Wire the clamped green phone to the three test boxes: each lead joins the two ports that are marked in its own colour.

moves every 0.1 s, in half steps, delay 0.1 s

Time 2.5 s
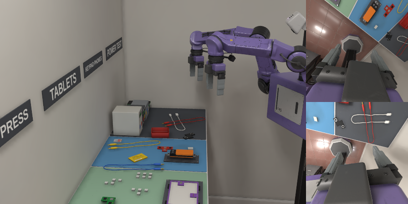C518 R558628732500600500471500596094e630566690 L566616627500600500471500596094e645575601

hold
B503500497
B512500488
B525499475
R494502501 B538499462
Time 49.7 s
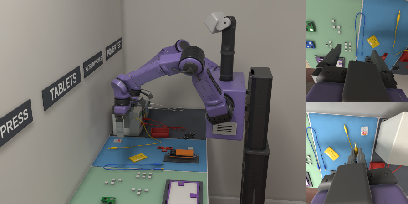C518 R473663680477597497490501600010e543582737 L465657611500600500522500598094e535570578

R649488579501514498500e608440583
R627498609501514498500e608462597
R595504639500514500500e607486610
R570510658500512500500e602508617
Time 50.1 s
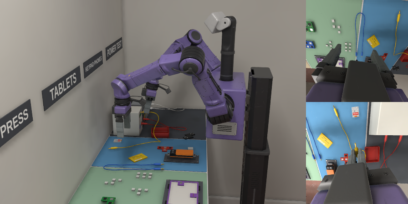C518 R493661694477597499497500600010e559574751 L465657611500600500522500598094e535570578

R551520667500512500500e597528618
R540534669501512498500e589542611
R536554664501512498500e579554601
R533572659501512498500e570562593
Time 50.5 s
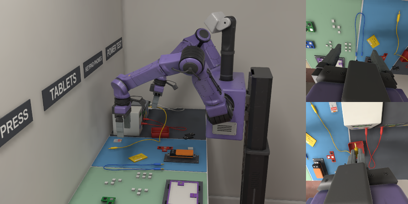C518 R499664716476597500503501600010e572579768 L465657611500600500522500598094e535570578

R529590650501512498500e560568583
R525602642500512500500e549572574
R511610623502512501500e525566556
R497608601502510501500e500558539
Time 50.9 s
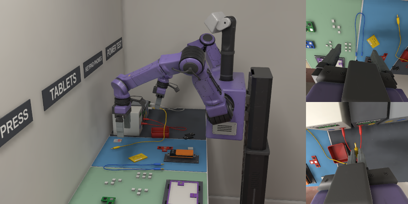C518 R503676738476597501509501600010e580589781 L465657611500600500522500598094e535570578

R475596570503508499500e466542518
R457578543503506499500
R446552524
R445528514
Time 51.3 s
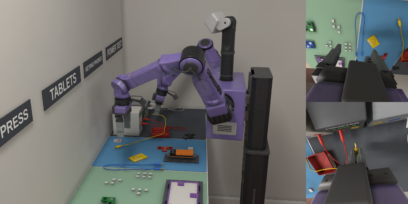C518 R498691749477597503513500599010e574595782 L465657611500600500522500598094e535570578

R457512507
R475504505
R489500502499500502500
hold
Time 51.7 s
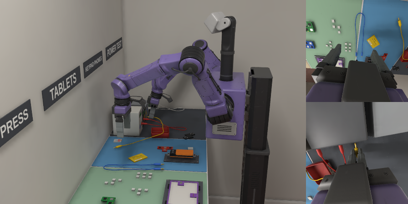C518 R493693750477597503513500599010e569595781 L465657611500600500522500598094e535570578

hold
R500500500
hold
R496498502
R493496503
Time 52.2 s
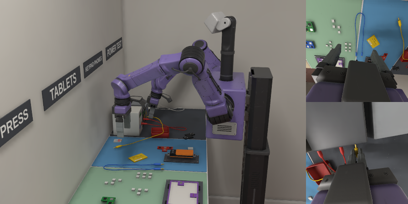C518 R493693750476597503514501599010e570595781 L465657611500600500522500598094e535570578

R488496504
R485498504
R482500502
R482500502
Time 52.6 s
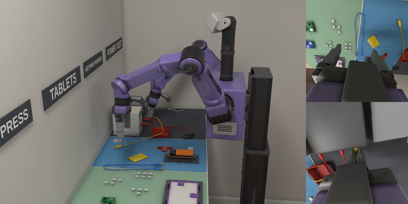C518 R491692751476597502513501599010e568595780 L465657611500600500522500598094e535570578

R481500504
R478500504
R475500505
R472500505
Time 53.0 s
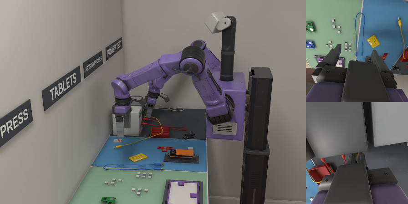C518 R489692751477597502513501599010e566595779 L465657611500600500522500598094e535570578

R467500507e483508496
R467500507e483508496
R472500505e489504498
R478500504e497502501
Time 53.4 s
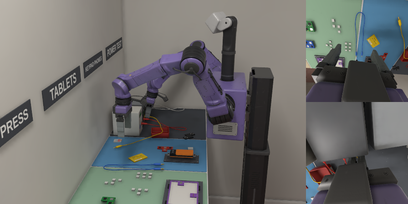C518 R488692751479598502513501599010e564596779 L466656611500600500522500598094e535570578

R489500502
R502500501 L493506500
R503500499
R503500499
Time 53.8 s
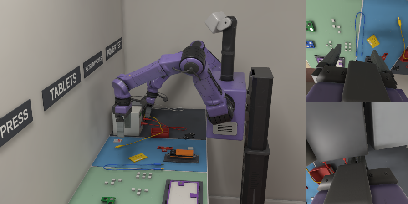C518 R488692751477597503514500599010e566596779 L465657611500600500522500598094e535570578

R502500501 L499500502
hold
hold
R502500501
R502500501500500500517
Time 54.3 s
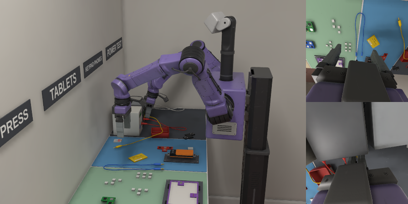C518 R488692751476597503513501599010e566596780 L465657611500600500522500598094e535570578

hold
hold
R500500500
R501496498
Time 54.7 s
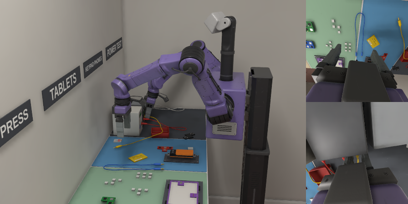C518 R488692751476597503513501599027e567596780 L465657611500600500522500598094e535570578

R511478498
R523456491
R531438468500496500500e539476502
R532434437500490500500e527470492
